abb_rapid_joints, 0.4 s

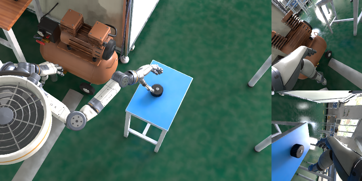R joints -14 62 23 86 35 -42 -30, 423 -628 555, 13 -75 -65, 99 17 0, 80, tips 15 0 125, 21 94 125, 4 95 125, -12 95 122, -28 95 107. L joints 5 1 -67 103 -18 -74 39, 272 -132 378, 0 0 -100, -87 50 -1, 96, tips 15 12 123, 21 -106 124, 4 -106 125, -13 -107 122, -28 -104 102. Torso joints 198. Camera -320 -791 2099, 39 13 -91, 44 -90 6
T_ROB_R: MoveAbsJ [-13.5,62.2,23.3,86.0,34.7,-42.0,-30.3], vmax, fine, tool0;
T_ROB_R: g_MoveTo 79.9;
T_ROB_R: Set_thumb [14.9,-0.4,124.7];
T_ROB_R: Set_index [21.0,94.4,125.4];
T_ROB_R: Set_middle [4.0,94.5,125.4];
T_ROB_R: Set_ring [-12.5,94.9,121.7];
T_ROB_R: Set_little [-27.7,95.5,106.8];
T_ROB_L: MoveAbsJ [4.9,1.0,-67.1,102.9,-17.9,-74.3,38.8], vmax, fine, tool0;
T_ROB_L: g_MoveTo 96.0;
T_ROB_L: Set_thumb [15.1,12.0,123.1];
T_ROB_L: Set_index [21.1,-105.6,124.2];
T_ROB_L: Set_middle [4.0,-106.2,125.3];
T_ROB_L: Set_ring [-12.6,-106.9,121.5];
T_ROB_L: Set_little [-28.1,-104.4,102.2];
Set_torso [197.6];

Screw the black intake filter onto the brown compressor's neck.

T_ROB_R: MoveAbsJ [-13.9,62.9,24.4,86.7,35.6,-43.1,-30.7], vmax, fine, tool0;
T_ROB_R: g_MoveTo 80.5;
T_ROB_R: Set_thumb [14.5,-1.1,124.7];
T_ROB_R: Set_index [21.0,94.6,125.4];
T_ROB_R: Set_middle [4.0,95.1,125.4];
T_ROB_R: Set_ring [-12.5,94.7,121.7];
T_ROB_R: Set_little [-27.2,95.3,106.3];
T_ROB_L: MoveAbsJ [5.2,0.8,-67.1,104.5,-17.6,-76.0,38.3], vmax, fine, tool0;
Set_torso [154.3];
